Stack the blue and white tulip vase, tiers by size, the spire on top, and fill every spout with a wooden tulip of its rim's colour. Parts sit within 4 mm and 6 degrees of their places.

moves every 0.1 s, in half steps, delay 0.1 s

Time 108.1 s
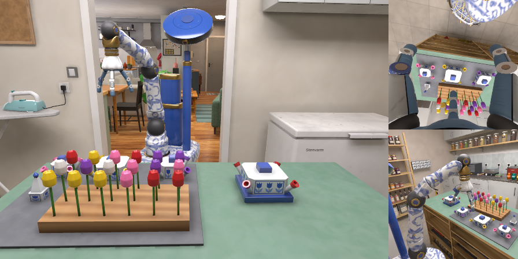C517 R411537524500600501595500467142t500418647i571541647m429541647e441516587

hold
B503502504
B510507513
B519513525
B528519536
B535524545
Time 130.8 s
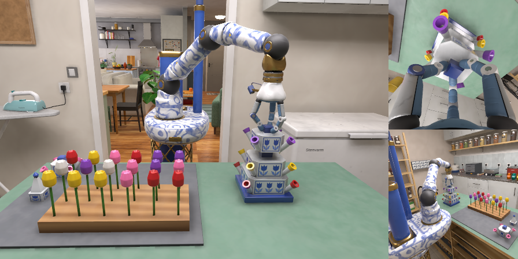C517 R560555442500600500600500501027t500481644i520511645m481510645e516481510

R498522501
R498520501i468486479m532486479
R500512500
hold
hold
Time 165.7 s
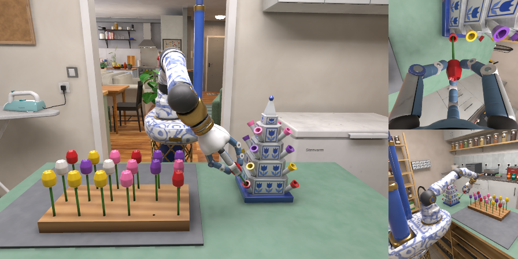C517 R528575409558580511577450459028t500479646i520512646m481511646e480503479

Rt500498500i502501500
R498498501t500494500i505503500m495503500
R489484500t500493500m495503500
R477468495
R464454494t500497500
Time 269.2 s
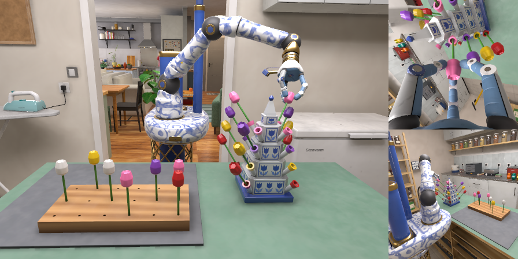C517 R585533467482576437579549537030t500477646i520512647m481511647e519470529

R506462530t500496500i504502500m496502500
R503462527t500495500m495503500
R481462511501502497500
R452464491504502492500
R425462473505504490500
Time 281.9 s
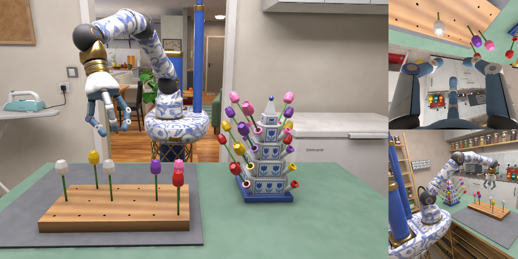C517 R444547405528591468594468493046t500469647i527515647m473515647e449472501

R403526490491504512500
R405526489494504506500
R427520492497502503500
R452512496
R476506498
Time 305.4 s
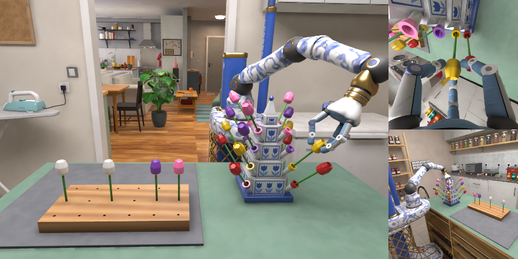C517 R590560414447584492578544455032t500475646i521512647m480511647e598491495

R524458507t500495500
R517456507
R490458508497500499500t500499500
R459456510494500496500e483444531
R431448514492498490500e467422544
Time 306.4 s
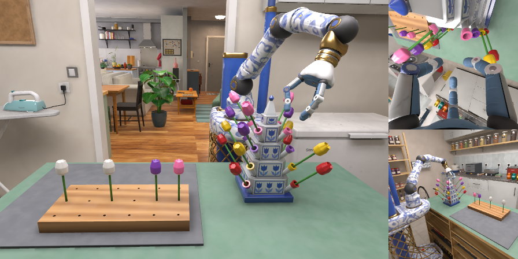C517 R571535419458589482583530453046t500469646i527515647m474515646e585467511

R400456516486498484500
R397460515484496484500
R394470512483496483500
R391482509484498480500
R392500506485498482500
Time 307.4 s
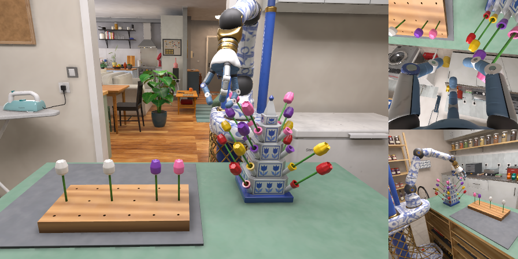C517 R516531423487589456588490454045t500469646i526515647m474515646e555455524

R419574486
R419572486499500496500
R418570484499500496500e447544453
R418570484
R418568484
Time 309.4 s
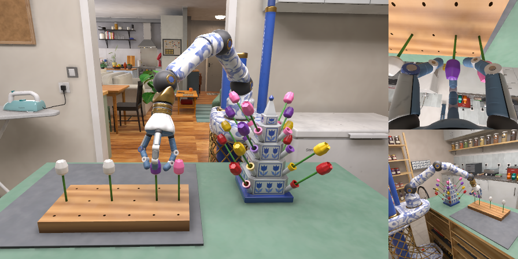C517 R473575411493589454588484455045t500469646i526515647m474515646e524486498

Rt500502500i497499500m502499500
Rt500505500i496498500m504498500
Ri496498500
Rt500505500i496497500m504498500
Rt500505500i496497500m504498500
Rt500505500i496497500m504498500
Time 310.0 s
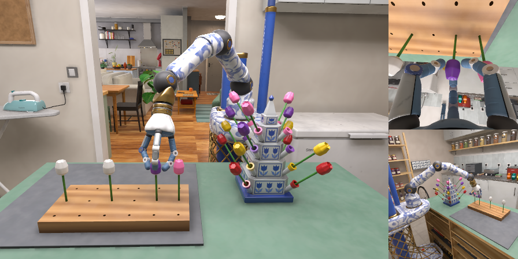C517 R473575411493589454588484455036t500474646i522513647m477513646e524486498

Rt500505500i495498500m504498500
Rt500501500i499500500m500499500
Rt500503498i495497497m505497498
Rt500506497i491494495m509495496
R500496500t500508496i489493494m511494494
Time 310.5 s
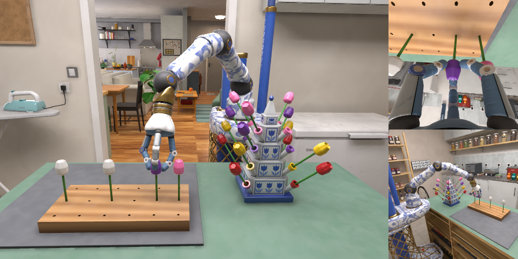C517 R473575411493589454588484455029t500478647i519511647m479512647e524486498

R500480500i490494495m510494495
R500460500t500508497
R500440500
R502428499
R509436497497498499500
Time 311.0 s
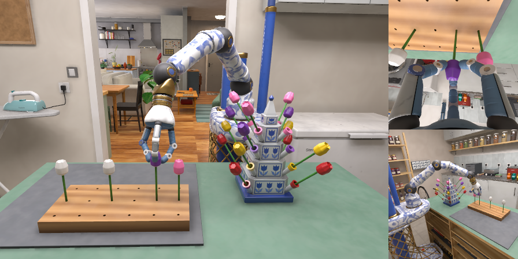C517 R473567411493589454588484455027t500479646i518510646m481511646e525483499

R520450491
R540450480492498496500
R561442468490498495500
R570434465488496496500
R572432464489496498500
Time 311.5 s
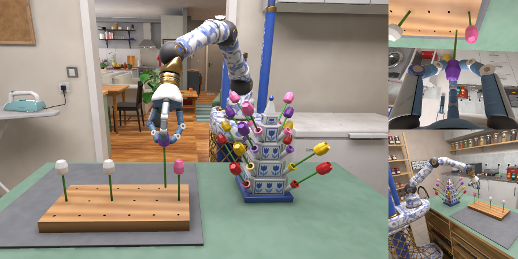C517 R482551406496586449588480458027t500479646i518510646m481511646e530476502

R573434468490496497500e542476506
R577434473493496498500
R582438480496494501500
R586444487501494504500
R593452493507494508500
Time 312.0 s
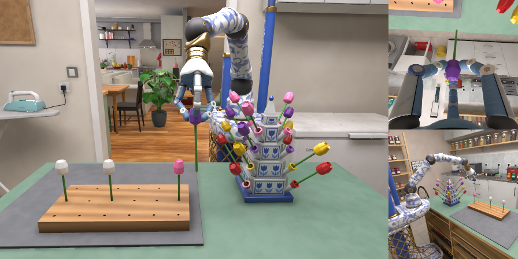C517 R502533398499582443590476463027t500479646i518510646m481511646e541469505

R600462501512494511500
R603474508515494512500
R602482513517494511500
R603490517519494512500
R605496520522494514500
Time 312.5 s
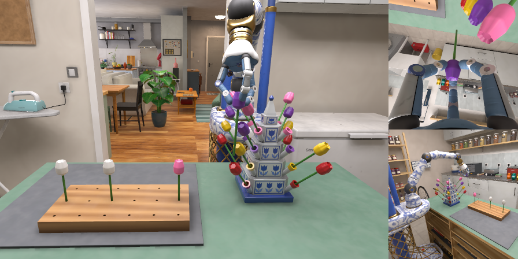C517 R529524399494588452593488466027t500479646i518510646m481511646e556465507

R605502522522494514500
R603506521522494514500
R603510521522494514500
R603514523522494515500
R603514523522494515500i491493496m509495496e558532484
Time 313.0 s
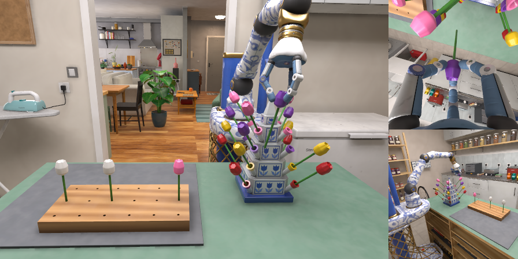C517 R558525405484594469595507471027t500479646i518510646m481511646e571467505

R602518524520494514500e560538479
R600522524520494514500
R591522525519494512500
R571520520516496509500
R545518514511498507500
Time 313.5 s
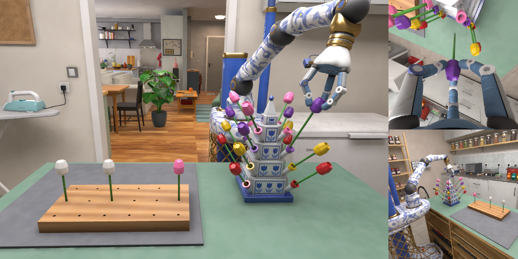C517 R585530412472595486595525479027t500479646i518509646m481511646e586477500

R520512508
R506504504
hold
hold
Ri491495496m508493497
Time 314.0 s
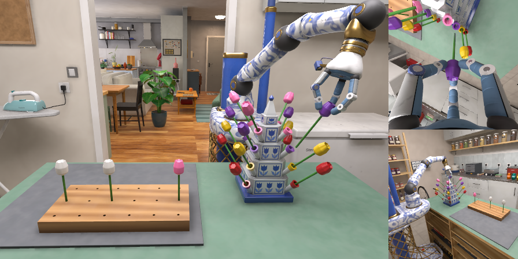C517 R591532414469595490594529482027t500479646i518509646m481511646e589481498

hold
hold
R497498499
hold
hold
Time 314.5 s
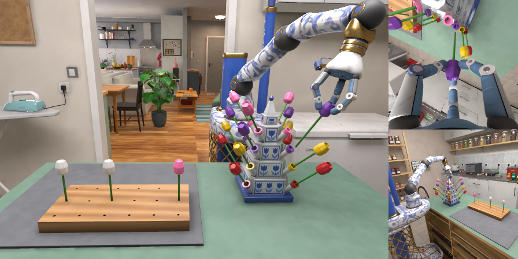C517 R590532414469595490594529482027t500479646i518510646m481511646e589481498

hold
R499506503507500502500
R497514503511502502500
R497522503512504504500
R496526506511504507500
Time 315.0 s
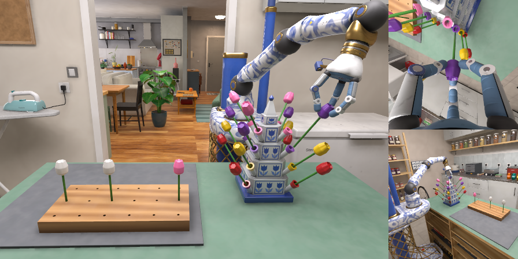C517 R590534414468595496593531482027t500479646i518510646m481511646e589484496

R493534509511502507500
R491540510509500507500
R491538510507500508500
R493530509506500506500
R495518504503500503500
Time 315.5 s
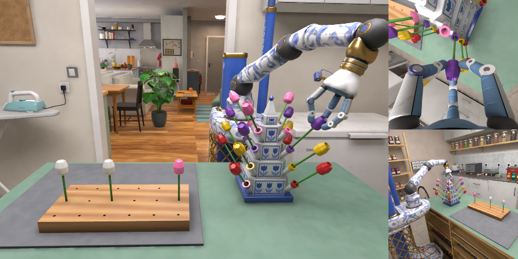C517 R588544417461592504591539484027t500479646i518510646m481511646e591489493

hold
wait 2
R500500500t500504498i496497498m504496498
R500502500t500499500i499500500m501500500
Ri501501500m499501500
Rt500499500i502501500m499501500
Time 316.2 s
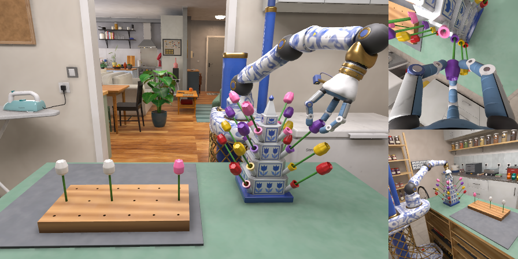C517 R588545417461592505590540484028t500477646i518510646m480511646e591490493

Rt500498500i502501500m498501500
R500496500t500497500i502501500m498501500
R506482500t500493500i506504500m494503500
R513466500i506504500m495503500
R516456498
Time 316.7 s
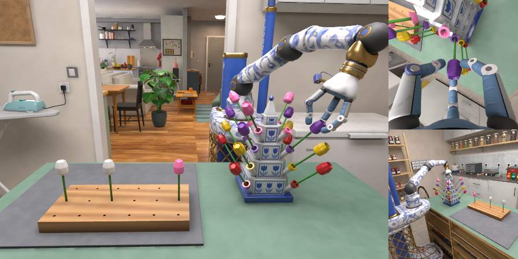C517 R588544417461592505590540484036t500473646i522512646m477513647e591490492

R512456498
R489462500497500499500
R459468504494500496500
R429466510490502491500
R408466511487502488500i499500500m502499500
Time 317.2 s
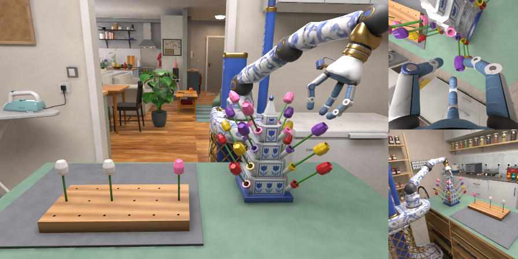C517 R587533417462592503591538484045t500469646i526515646m473515647e589488492

R398468510485500488500i500500501m501500500
R398468510483500489500
R398470510483502487500m499500500
R396474511483502487500i500500499m499500500e453452546
R395478509483502487500i500500499e455460541
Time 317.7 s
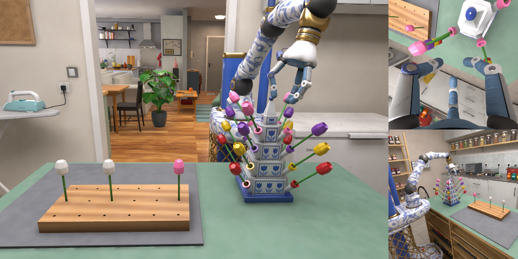C517 R560525419473596490595524478045t500469646i527515647m474515647e575467507

R395484509480502486500e450466539
R394494507480502484500e449472535
R396506507480502484500
R408524503480502484500
R417542499480502486500
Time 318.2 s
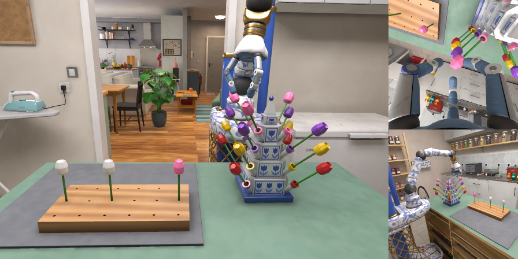C517 R532523421487595473596506474045t500469646i526515646m474515647e561458517

R427560496483502487500
R432574494486502490500
R435582491488502491500
R437584490491502493500
R435584489494502494500
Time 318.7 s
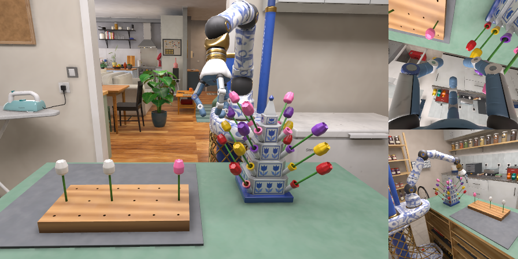C517 R512540420497591459596490472045t500469646i526515646m473515647e550460515

R433582490494500496500
R430576488494500496500
R433570490494500496500
R450556490
R468540492497502499500e478528480
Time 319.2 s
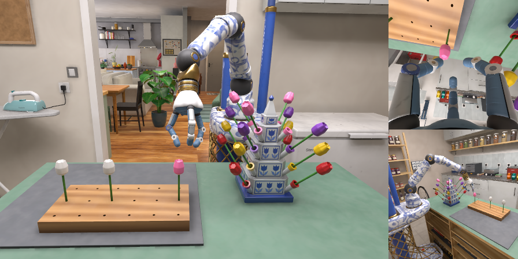C517 R493561417501589454595484472045t500469646i526515646m473515647e535470506

R485520495
hold
R500498500
hold
R499502498
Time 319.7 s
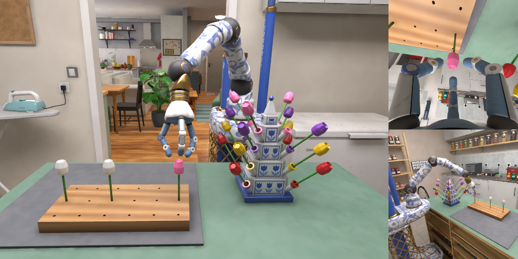C517 R489566416502588453594483471045t500469646i526515646m473515647e532474504

R501516491
R500530483
R501538478500498500500
R502536480
R500522489
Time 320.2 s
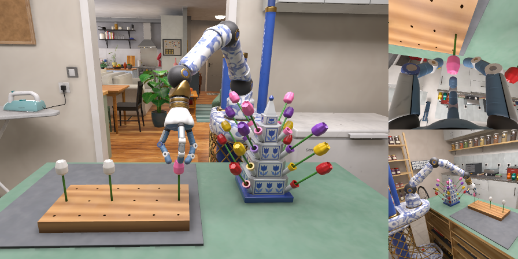C517 R489572413502589454594483472045t500469646i526515646m473515647e530478501

hold
hold
Rt500502500i498499500m503499500
Rt500504500i496498500m505498500
Rt500504500m505498500
Rt500504500i496498500m504497500
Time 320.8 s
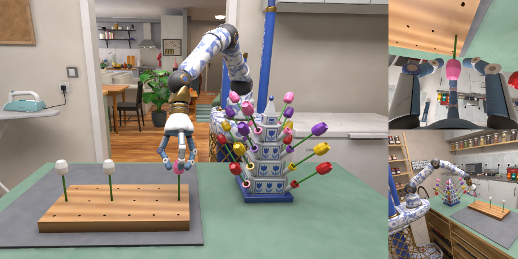C517 R489575411502588453595483472041t500471646i525515646m476514647e530480499

Rt500504500i496498500m504497500
Rt500504500i496498500m504497500
Rt500504500i496498500m505497500
Rt500504500i496497500m505497500
Rt500502499i498498499m503498498
